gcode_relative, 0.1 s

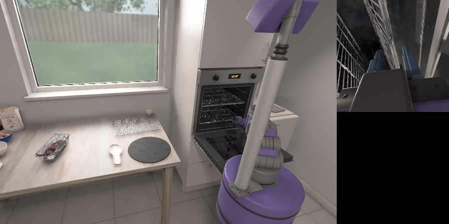R 766 -351 872, 93 20 -31, -32 0 -95, 38. Base. Camera -491 629 1649, 86 -28 -43, -29 -96 4

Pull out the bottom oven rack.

G91 G1 X9.6 Y2.0 Z-3.2
